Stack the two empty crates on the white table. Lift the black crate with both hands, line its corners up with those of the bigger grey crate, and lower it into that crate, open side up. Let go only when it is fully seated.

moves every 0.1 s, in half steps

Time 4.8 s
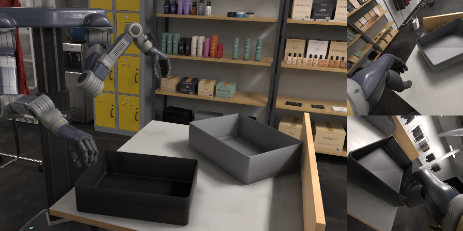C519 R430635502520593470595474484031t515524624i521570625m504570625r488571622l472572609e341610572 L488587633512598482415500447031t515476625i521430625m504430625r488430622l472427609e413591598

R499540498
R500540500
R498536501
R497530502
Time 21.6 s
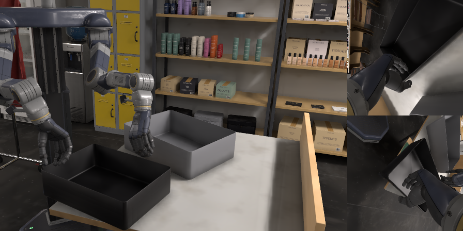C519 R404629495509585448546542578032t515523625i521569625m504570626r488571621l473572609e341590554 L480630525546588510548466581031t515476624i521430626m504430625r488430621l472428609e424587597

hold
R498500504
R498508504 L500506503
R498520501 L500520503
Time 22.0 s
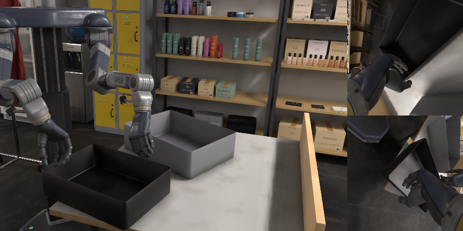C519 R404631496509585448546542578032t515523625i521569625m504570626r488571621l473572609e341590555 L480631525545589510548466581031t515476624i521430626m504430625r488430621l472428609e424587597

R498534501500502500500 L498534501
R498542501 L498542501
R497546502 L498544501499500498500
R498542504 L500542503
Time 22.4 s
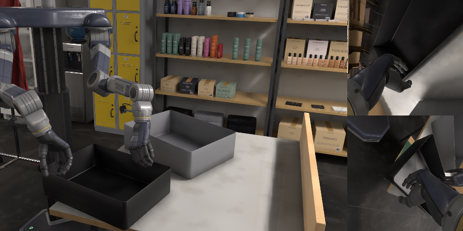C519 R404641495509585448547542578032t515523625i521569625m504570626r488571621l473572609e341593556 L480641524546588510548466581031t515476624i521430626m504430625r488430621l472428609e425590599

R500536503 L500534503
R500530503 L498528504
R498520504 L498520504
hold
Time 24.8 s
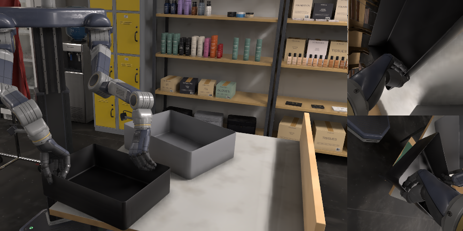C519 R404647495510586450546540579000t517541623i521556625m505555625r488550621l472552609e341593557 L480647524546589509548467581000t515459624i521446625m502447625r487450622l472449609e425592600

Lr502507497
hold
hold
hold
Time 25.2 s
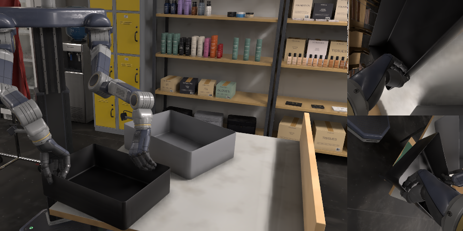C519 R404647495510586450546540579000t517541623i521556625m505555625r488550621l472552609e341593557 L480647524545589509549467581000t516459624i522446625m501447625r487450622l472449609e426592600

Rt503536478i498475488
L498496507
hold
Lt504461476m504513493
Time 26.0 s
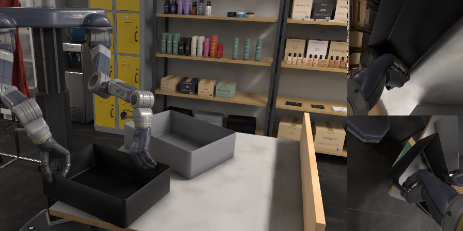C519 R404645495510586450546541579000t516541623i521556625m505555625r488550621l472552609e341593557 L480645524545589509549467581000t516459624i522446625m502447625r487451622l472449609e425592600

R498458501 L498456504
R500446503 L498444504
R501432504 L498428504
R500420507 L499420506e498466481
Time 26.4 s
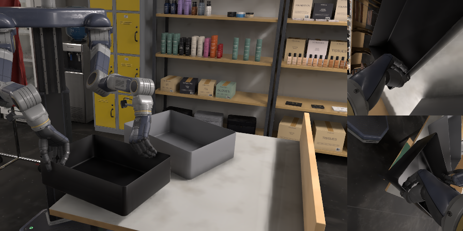C519 R404632496510586450546541579000t517541623i521555625m505554625r488550621l472552609e341591555 L480632525546589508549467581000t517459624i522446625m502448624r487451621l472449609e424590599

R504416512495504504500 L504416512t502461476e500462480
R509416518 L508416517
R515422526497504502500 L515420524503500498500
R519430533t501537478m500487493 L519430528
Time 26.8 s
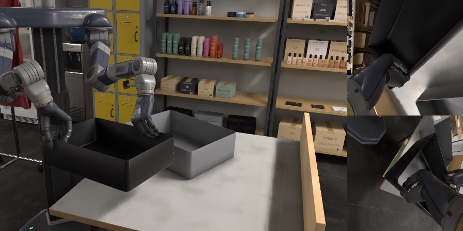C519 R407615500509586449547541578000t517541623i521555625m505554624r488549621l472552609e342587553 L483615528546588508549467580000t517459624i522446625m502448624r488451621l472449609e424583595

R519446536497504502500 L520444530503500500500
R518460534 L519458528503500500500t501461476m503513493r501506497
R515474526497504502500 L514474522
R509484518 L509484516502500499500
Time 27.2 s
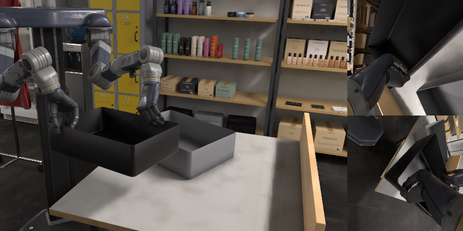C519 R411607506508585449548542577000t517541623i521555625m506554625r488549621l472552609e345585554 L487607533545589508551467580000t517460624i522446625m501448624r487451621l472449609e427581595

R503494510 L503490510t501460475m504514492
R499498506497504502500 L499494506503498498500
hold
L497496502503496498500
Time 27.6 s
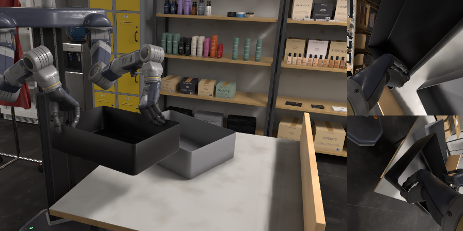C519 R411607506508585449549542577000t517541623i521555625m506554625r488549621l472552609e346585554 L487607534546589508551467580000t517459624i522446625m502448624r487451621l472449609e427580595

Lt500461476i498523488m503514493r502507497
R497498502495502504500
R498498504t500537478i498477488m499486492 L498498504
R505498514495504504500 L504496512503498498500
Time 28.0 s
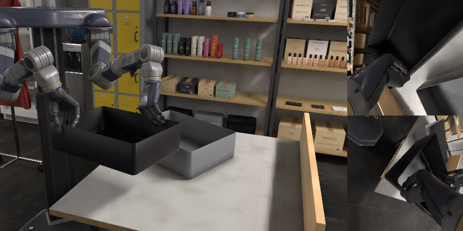C519 R411607507507585448549542577000t517541623i521555625m502553624r488549621l472552609e346586554 L487607534546588508550466580000t516460624i520446625m502448625r488451622l472449609e427581595

R514496525 L513496520
R521492539497506502500i497478489m504489494 L522492533502500499500
R528490551 L529490543502502499500t499460476i500522489m503515492
R535488564495508504500 L539486553504502499500
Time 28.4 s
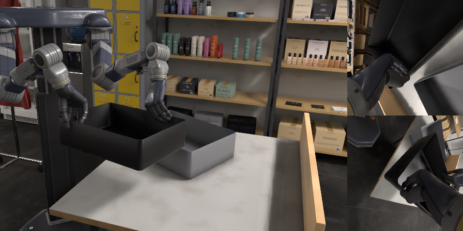C519 R417606516506585448551542575000t517541623i523555625m504554624r488549621l472552609e348587556 L494606541546588507552466578000t516460624i520446625m503447625r488451622l472449609e430582596

R542488573495508504500 L545484561504502499500
R547490580497508502500 L552486566502502499500i500522489m502514492e532496509
R548492584497508502500t498537478m501487493e530502520 L551492569502504499500e534496512
R548496584495508504500 L551494569503504498500e539498516
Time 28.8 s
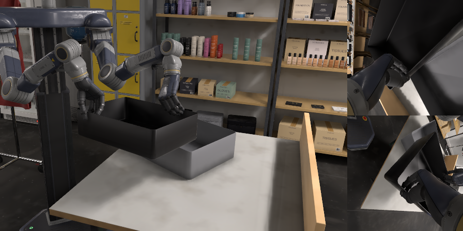C519 R428604533504585447554542573000t517540623i523554625m507554624r488549621l472552609e354589561 L505604555546588505556466576000t515460624i520446625m502448625r488451622l472449609e437582598

R548498584496508505500 L551496569503502498500m503515491e540498517
R548500584498508504500 L551496569502502499500e542496519
R548498584497508502500 L550496567502504499500e544494519
R547498583495508504500 L550496567503504498500m500512494e546492521
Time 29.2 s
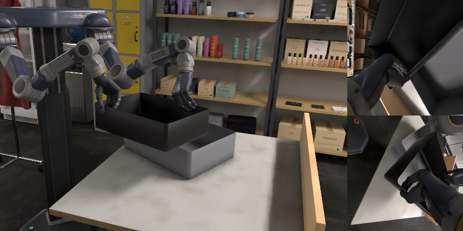C519 R439604552502585447558542570000t517540623i523554625m508555624r488549621l472552609e362589567 L518604570546589503559467573000t515460624i520446625m506447625r488452622l472449609e446582603

R547498583495508504500m497485492 L549496566503504498500e546492525
R547498583498508504500 L549494566503504498500e545488527
R547498583498508504500 L549496566503504498500e546486528
R549498583497508502500m503489494 L549496566503504498500e547486533
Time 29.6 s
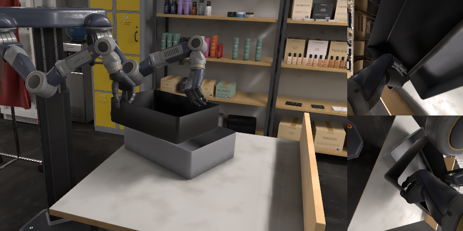C519 R451604570499585448560542567000t517540623i523554625m502553624r488549621l472552609e371587575 L530604584547589501562466571000t515460624i520446625m505447625r488451622l472449609e456580609

R548500581495508504500 L547496567503504498500e546484535
R546502578497508502500 L545498564503504498500e543484535
R539504573497506502500t498537478m500487493 L540502557e541486535
R533504561497506502500 L533502548502502496500e533488531
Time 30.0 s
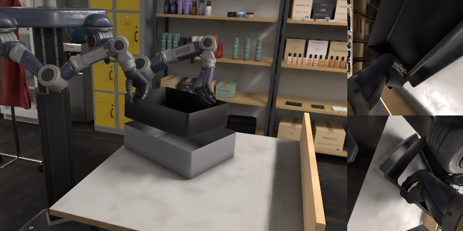C519 R461605586497585447563542565000t517540623i523554625m508554624r488549621l472552609e379582585 L541606598546589500565466568000t515460624i520446625m505447625r488452622l472449609e466577617

R525504546 L525498536502502496500e526488525
R515502534498504504500m497485491 L514498525e520490517
R508498521 L508496517e514492512
R502498513m499486492 L500496507e507494502
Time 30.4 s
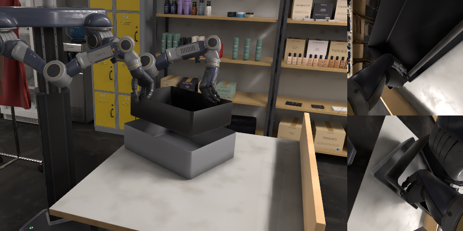C519 R466606593496585448564542564000t517540623i523554625m501553623r488549621l472552609e383579590 L545606603547588499566466567000t515460624i520446625m505447625r488452622l472449609e470575622

R498498504t498537478m503490495r501495498
hold
L493494500502500499500
hold
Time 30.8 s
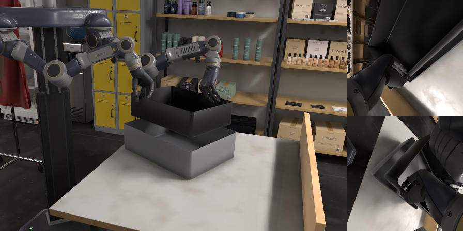C519 R466606593496585448564542564000t517540623i523554625m502553623r488549621l472552609e383579590 L545606603546589499566466567000t515460624i520446625m505447625r488452622l472449609e470574622

hold
R494508499 L492506496
R492522496 L491518492
R494536495495504504500 L491532492
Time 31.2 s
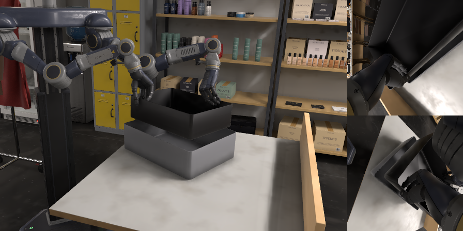C519 R465610592496585448564542564000t517540623i523554625m502553623r488549621l472552609e382581590 L545609602546589499566466567000t515460624i520446625m505447625r488451622l472449609e470575622

R494546495 L491542494
R494548499498502504500t496537478 L493544498
R496548501 L494544499
R496554501 L493550500
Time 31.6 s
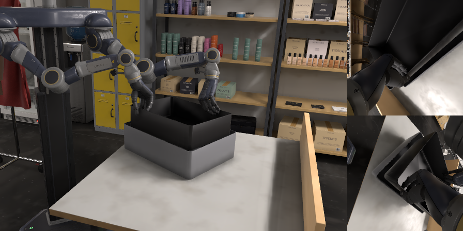C519 R465621592496585448565542564000t517540623i523554625m502553623r488549621l472552609e380586590 L545620602546589499566466567000t515460624i520446625m505447625r488451622l472449609e468580623

R496560501 L493556500
R496564501 L493558500
R496564501 L494558499
R494558502 L493554500
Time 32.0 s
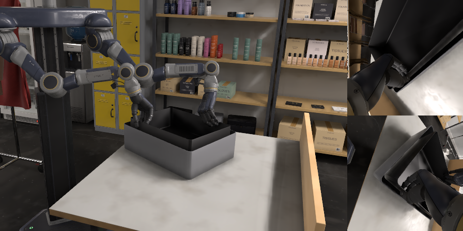C519 R465635592496585448565542564000t517540623i523554625m502553623r488549621l472552609e377591592 L545634602546589499567466567000t515460624i520446625m505447625r488451622l472449609e467586625

R494550502 L493548500
R496540501 L493538500
R496532501 L494528499
R497522502 L494520499i499521490r501508496
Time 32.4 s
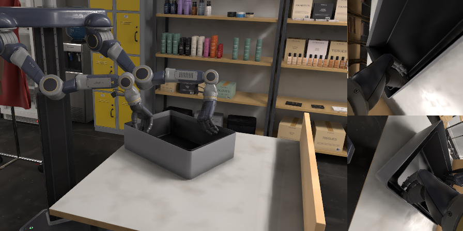C519 R465644591496585448565542564000t516540623i523554625m502553623r488549621l472552609e376594593 L545643602546589499566466567000t515460624i520446625m505447625r488451622l472449609e466589627

R497518502 L493514500
L493506500
R494504502 Li498520490r502506497
hold
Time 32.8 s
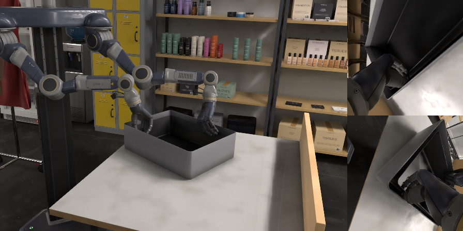C519 R465645592497585448565541564000t516540623i523554625m502553623r488549621l472552609e376595593 L545643602547588499566466567000t515460624i521447625m505447625r487451622l472449609e466589627

hold
R498498501497502502500t495537478i497477488m503489495r501495497 L498498501503498498500r501508495
hold
R498498501496502505500 L496498501502498499500
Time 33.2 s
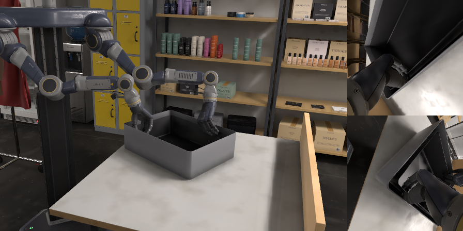C519 R465645592497586448565541564000t515539623i520554625m506554624r489549620l472552609e376595593 L545643602547588500566465567000t515460624i522447625m505447625r486452621l472449609e466589627

Rm499489495r500496498
R497498502497502502500 L496496501503498498500r503507497
hold
Rt498537479m501488494
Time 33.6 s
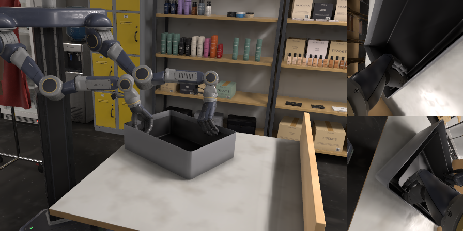C519 R465646592497586449565540564000t513540623i520554625m503553624r488549620l472552609e375595593 L546643602547588501565465567000t515460624i522447625m505447625r488451621l472449609e466589627

hold
hold
hold
L496496501499500498500e508504511
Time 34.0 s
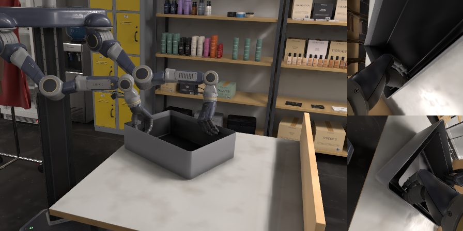C519 R465646592497586449565541564000t514540623i520554625m502553624r488549620l472552609e376595593 L546643602547588500565465567000t515460624i522447625m505447625r488451622l472449609e466589627

Le508508517
R497498502498500501500t499529486i500483492m502490495r501496498 L494498502497502500500t500469484i498516493m500509496r501506497
R496500501497500502500t499510497i500494498m501497499r500499499 L490502500500502497500t499489496i499505498m500503499r500502499
R496502501492502506500t500499500i500501500m500501500r500501500l500501500 L489506498505500494500t500501500i500499500m500499500r500499500l500499500
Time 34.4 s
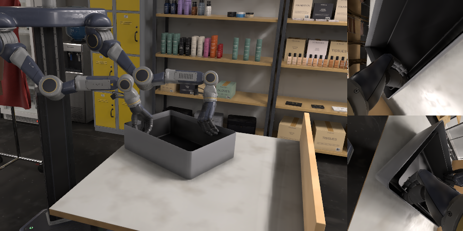C519 R465646592497586449565541565000t514538624i520554625m502553624r488549620l472552609e375595593 L545643602548588499566465566000t515462624i521446625m506448625r488451621l472449609e467590629

R497502502492502509500t499498500i500502500m500503500r500503500l500503500 L489506498511500492500t500502500i501498500m500497500r500498500l500497500
R497502502495502506500t500498499i500503500m499504500r500504500l500504500 L490506497511500492500t500502499i501496500m500495500r500496500l500496500
R497500502495502504500t500498499i500503500m499504500r500504500l500504500 L492502496510500490500t501502499i501496500m500495500r500495500l500495500
R497494502495500504500 L493496498508500491500t501502499i500496500m500495500r500491500l500491500
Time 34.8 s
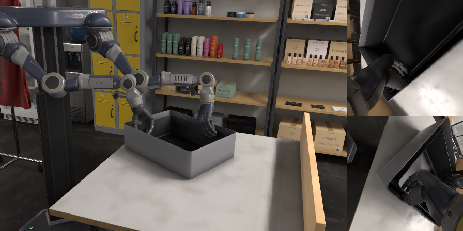C519 R465646592493583445563546562007t514535623i520558625m501557624r488553620l473556609e378593595 L545644601554584505564455563010t515467624i522442625m506442625r488447621l472444609e463594627

R497482502m500501500 L494486499505500494500t501501500i499497500m499496500r500491500l500493500
R497470502 L496472501t500501500r499494500l500494500
R496458501 L496460501m499499500
R497448500 L496452501
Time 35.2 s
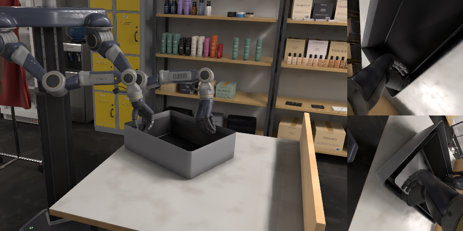C519 R465639592493583445563547562009t514534623i520559625m501558624r488554620l473557609e379591594 L544638601555583506563453562013t515468624i521440625m504439625r487439621l472437609e462594626

R497446500t500500501m500502500r500503501l500503500 L496450501t500499500
R496446501i500501500r500506501l500506500 L498450501
R494444502t501499501i501501500m501502501r500506501l500506500 L497448502
R491446502t501494501i501506500m501505501r500509501l500508500 L491448504t500505500i500494500m500495500r500494500l500495500
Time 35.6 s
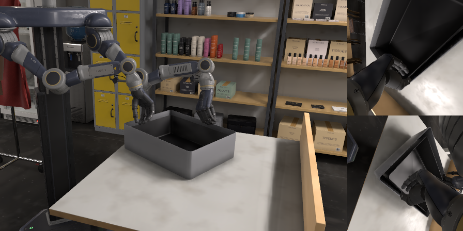C519 R465627592493583445563547562011t514534624i520560625m502560625r488560621l473563609e380588593 L544627601555583506563453563013t515467624i521440625m504439625r487439621l472436609e463591625

R487458502t501490501i501510501m502510501r500507500l500510500 L488458504t500509500i500490500m500491500r500490500l500491500
R487472502i500509500r500509500 L486472505r500492500
R490488503i500505500 L491486504
Rt500498500
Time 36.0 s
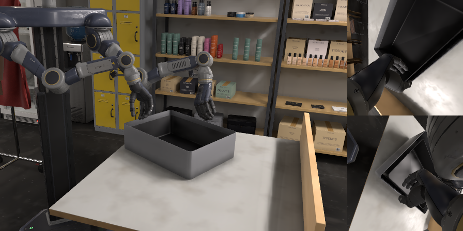C519 R463622592493583445563547562030t515525625i521570625m504570625r488570621l473572609e380587592 L542622602555583506563453562031t515476624i521430625m504430625r487430621l472428609e463590624

Rl500501500
hold
hold
hold
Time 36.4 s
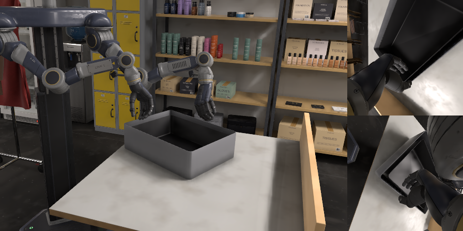C519 R463622592493583445563547562031t515524624i521570625m504570625r488570621l473572609e380587592 L543622602555583507563453562031t515476624i521430625m504430625r487430621l472428609e463590624

L496496501
R494498499 L496496498
hold
hold
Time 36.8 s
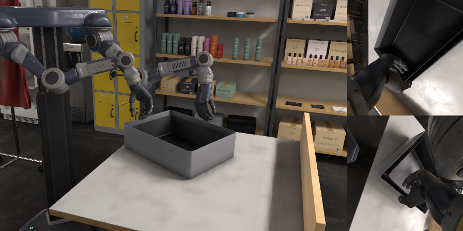C519 R463622592493583445563547562031t515524624i521570625m504570625r488570621l473572609e380587592 L542622602555583507563453562031t515476624i521430625m504430625r487430621l472428609e463590623

L496498501
hold
Le507504510
Le514510525
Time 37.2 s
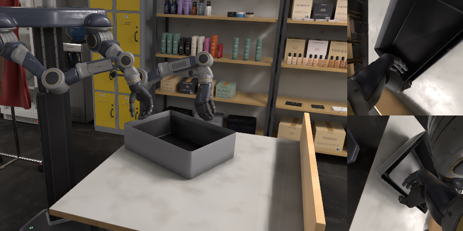C519 R463622592493583445563547562031t515524624i521570625m504570625r488570621l473572609e380587592 L542622601555583507563453562031t515476624i521430625m504430625r487430621l472428609e463591624

Le516514538
L497498502e518512541
Le518508541
Le518504541
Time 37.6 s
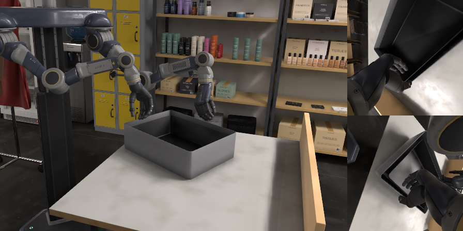C519 R463622592493583445563547562031t515524624i521570625m504570625r488570621l473572609e380587592 L542622602555583507563453562031t515476624i521430625m504430625r487430621l472428609e466594633

Le518502541
Le520500540
Le520496540
Le520492540
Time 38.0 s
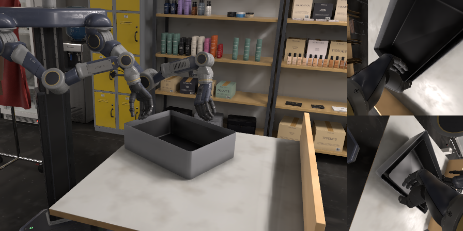C519 R463622592493583445563547562031t515524624i521570625m504570625r488570621l473572609e380587592 L542622602555583507563453562031t515476624i521430625m504430625r487430621l472428609e470595642

Le520488540
Le519486538
Le519484538
Le520480537
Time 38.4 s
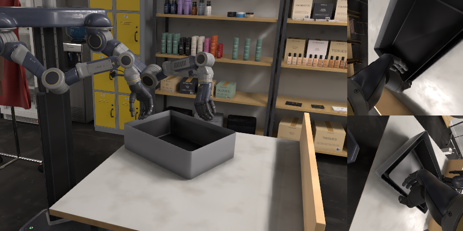C519 R463622592493583445563547562031t515524624i521570625m504570625r488570621l473572609e380587592 L542622602555583507562453562031t515476624i521430625m504430625r487430621l472428609e474592651

Le519478536
Le519474536
Le519470536
Le517468530
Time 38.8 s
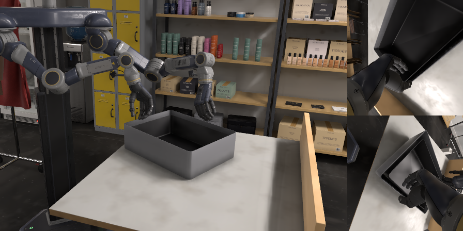C519 R463622592493583445563547562031t515524624i521570625m504570625r488570621l473572609e380587592 L542622602555583507562453562031t515476624i521430625m504430625r487430621l472428609e478587660

Le516466528
Le516464525
Rt500498500i500502500m500502500r500502500l500502500 Lt500498500i500501500m500502500r500502500l500503500e515462524
R493494498500502500500t500489500i500511500m500510500r500511500l500510500 L486496501498500501500t500496500i500504500m500505500r500505500l500505500
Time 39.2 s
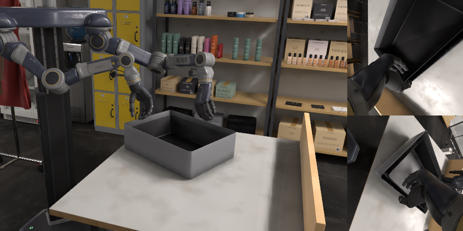C519 R463622592493583445563547562033t515523624i521571625m504571626r488572621l473574609e380587592 L542622602555583507562453563029t515475624i521430625m504431625r487431621l472429609e481579666

R490490493t500484500i500515500m500515500r500514500l500514500 L470494500497500502500l500505500e500498517
R485484486500504500500r500512500l500511500 L450492497495500506500t500497500i500504500m500504500r500504500
R481480482500504500500 L432490496494500509500t500500501i500499500m499500500l500502500
R475474476500506500500l500502500 L416490495493500510500t501487497i500506499m500503499
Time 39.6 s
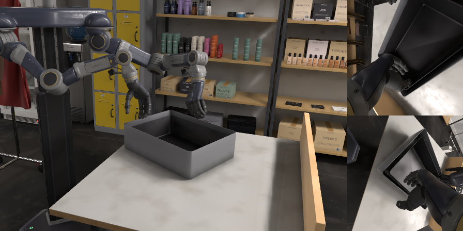C519 R460619589491583445565547560062t515508624i521585625m504585625r488586622l472587609e379588589 L530621601551586504565459564022t515472624i521434625m504435625r487436621l472434609e480582672

R471472471500508500500 L404490494491500512500t500499500i500501500m500501500
R467468465500510500500 L399490495489498516500t501486496i500508499m500505499e478534527
R464464462500510500500 L399490495489498516500t499505502i500499501m500499501e476534525
R462464459500510500500 L398492494489500516500e474538519
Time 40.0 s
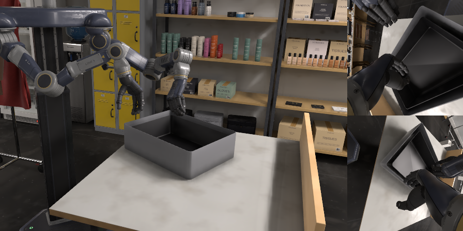C519 R453611581488583446569546556062t515508624i521585625m504585625r488586622l472588609e376589584 L508619599542591497568471568012t515465623i521438625m504438625r487436621l472434609e475590678

R461466457498512501500 L398496494488500517500e472540516
R459468455498514501500 L399496495489498518500t500503500i500499500
R459470455500512500500 L399498495489498518500
R459478455500512500500 L398500494488500517500
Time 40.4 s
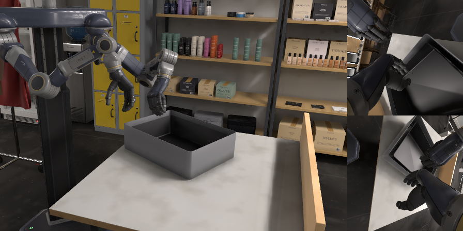C519 R444605571483583447574546549062t515508624i521585625m504585625r488586622l472588609e372589579 L485619597530595488570487570019t515470624i521436625m504436626r487436621l472434609e467600682

R457486455500512500500 L398504494489500516500
R461494457500510500500 L399510495489498516500e450544510
R465502463500510503500 L402516496488498517500
R471510471500508503500 L415520496489500516500
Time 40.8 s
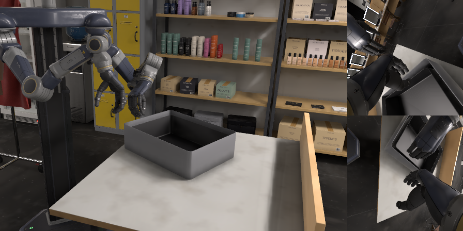C519 R436604562478583449577547543062t515508624i521585625m504585625r488586622l472588609e367591574 L463622596518596480570502571019t515470624i521436625m504436626r487436621l472434609e455610684

R479514478500506500500 L433524497491500512500
R486512485 L452524499494500509500
R490510493500502500500 L469518498496500505500
R493506498 L484510499
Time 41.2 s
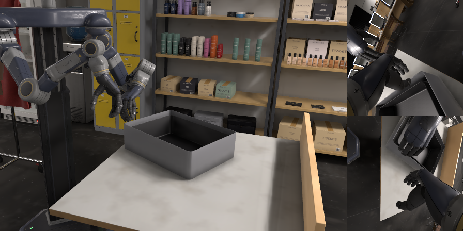C519 R434607559476583450578547541062t515508624i521585625m504585625r488586622l472588609e365594573 L454626595513596476570508571019t515470624i521436625m504436626r487436621l472434609e444618684

hold
L497500502
hold
L497500502498500501500
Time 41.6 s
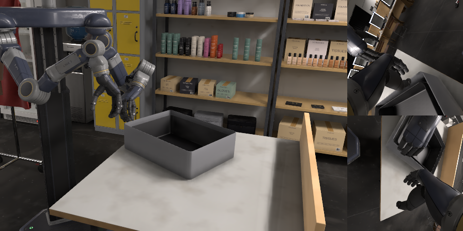C519 R434607559476583450578547541062t515508624i521585625m504585625r488586622l472588609e364594573 L454627595513596476570508571019t515470624i521436625m504436626r487436621l472434609e443618684

L497506502
L497516502
L497526502
L498532501501500502500
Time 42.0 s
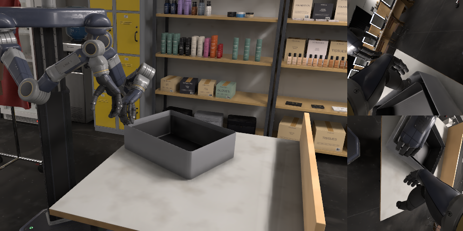C519 R434607559476583450578547541062t515508624i521585625m504585625r488586622l472588609e364594573 L454631595512596475570509571019t515470624i521436625m504436626r487436621l472434609e439620684

L498530501e485504504
R497500500 L497522502
L497512502
hold
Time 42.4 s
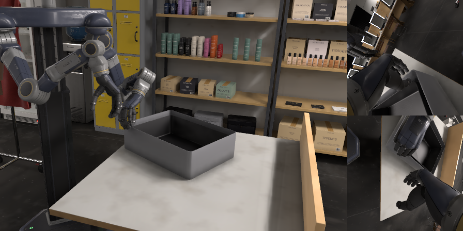C519 R434607558476583450578547541062t515508624i521585625m504585625r488586622l472588609e364594573 L454635595512596476569509571019t514470624i521436625m504436626r487436621l472434609e436621684

hold
Lt501498500i500502500m500503499r500502500l500503500
Lt501496500i500505500m500506499r500505500l500505500
Lm500505500l500505500
